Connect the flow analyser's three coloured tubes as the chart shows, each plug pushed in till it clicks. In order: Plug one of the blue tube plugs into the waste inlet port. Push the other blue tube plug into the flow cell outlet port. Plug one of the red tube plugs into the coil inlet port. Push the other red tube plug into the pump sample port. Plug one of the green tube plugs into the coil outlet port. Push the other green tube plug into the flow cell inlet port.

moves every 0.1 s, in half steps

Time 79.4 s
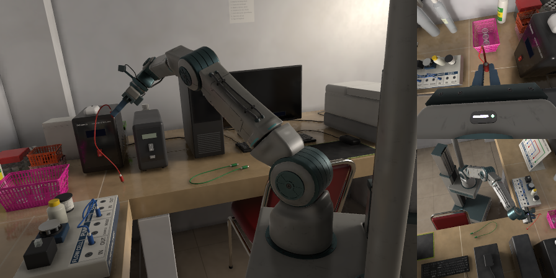C517 R405554513426565483480503598011e493512447

R495584450499498512500e499472463
R501574431499498507500
R503564415499498507500
R503552402501498506500
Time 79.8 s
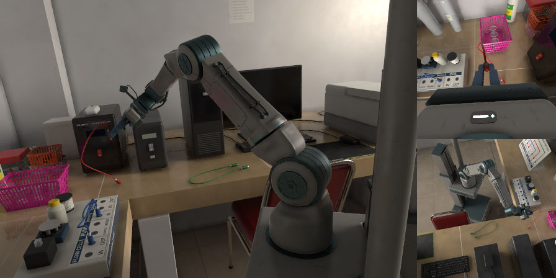C517 R405569497422560482479502598011e494505439

R505542396500500504500
R505538392500498504500
R505538390500498504500
R504538393500500504500
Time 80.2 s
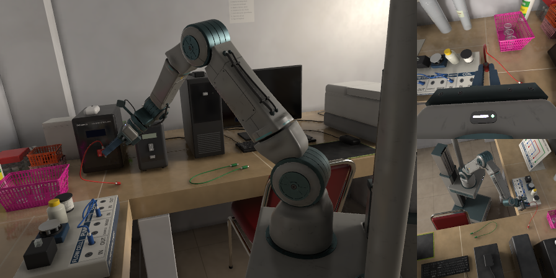C517 R406577474420557482479501598011e499496428

R504538393500498504500
R504538393500498504500
R504542399500500504500
R504552417500500504500
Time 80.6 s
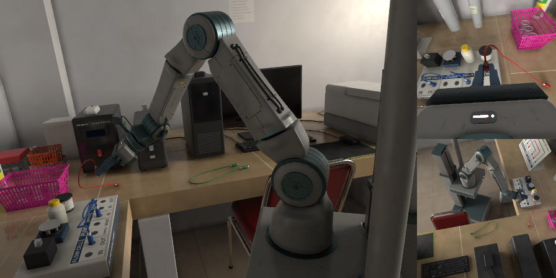C517 R407586452418554482478500598011e501492421

R502564442e471514489
R501572469
R500570487
R501556497
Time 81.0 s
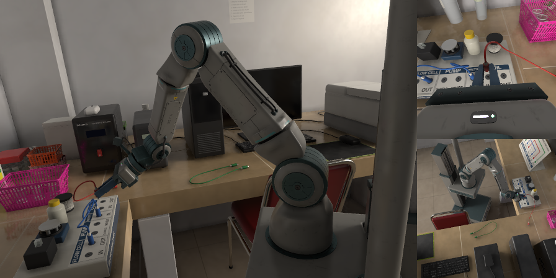C517 R407599446417553481478500598011e494497421

R501542502
R500522500
hold
R500500500
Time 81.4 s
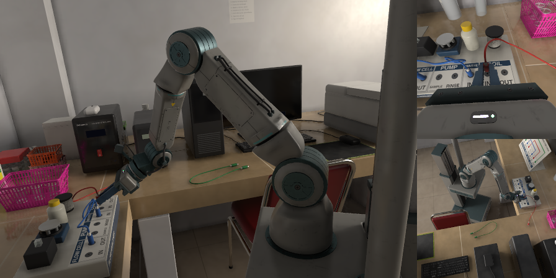C517 R407604446417553481478500598011e490500423

hold
hold
hold
hold
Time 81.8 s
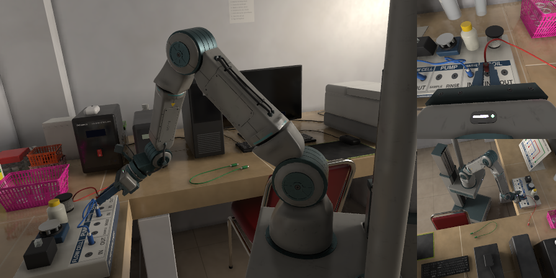C517 R407605446417553481478500598011e490500423

hold
hold
hold
hold
hold
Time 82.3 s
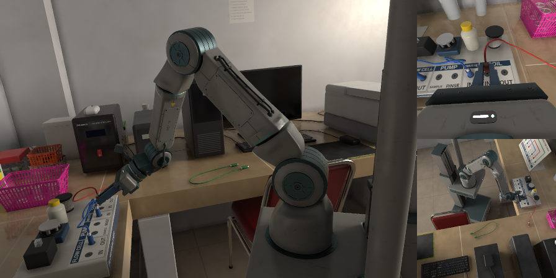C517 R407605446417553481478500598011e490500423

hold
hold
hold
hold
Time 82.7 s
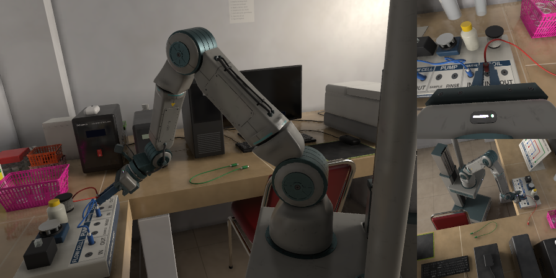C517 R407605446417553481478500598011e490500423

hold
R500504500
R500506500
R500508500
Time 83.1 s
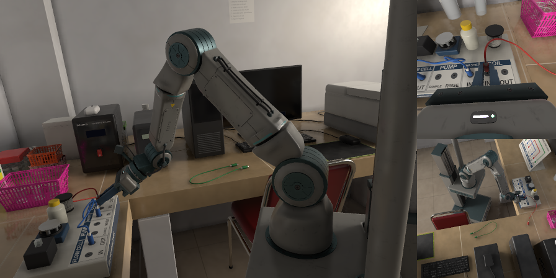C517 R407605446417553481478500598011e490500423

R503508501
R503512501
R500514500
R500516500
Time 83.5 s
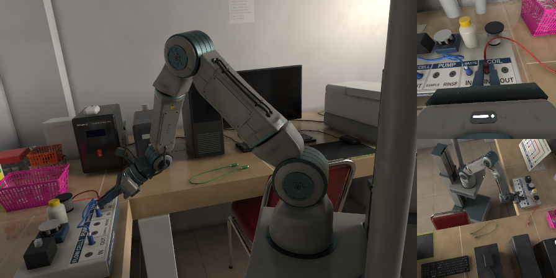C517 R407607447417553481478500597011e489502424

R500518500500500500500
R500524500
R500526500
R500526500
